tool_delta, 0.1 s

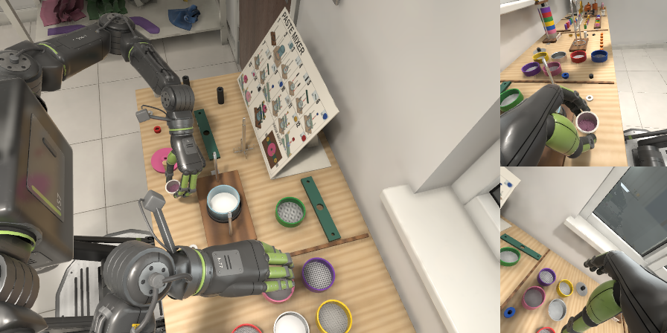R 11 594 167, 19 98 5, 95 -19 25, 96, tips 15 -12 123, 21 106 124, 4 106 125, -13 107 122, -28 104 102. L -177 809 443, -37 87 -34, -64 3 77, 33, tips 15 -24 124, 24 -71 125, 6 -71 125, -10 -42 56, -22 -42 51. Base. Camera 916, 2 85 53, 100 -2 0

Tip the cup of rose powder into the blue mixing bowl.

R500500500t500500500i500500500r500500500l500500500 L492481469497485507485t501487497i499507498m500505498r500500501l501501500 B500500500
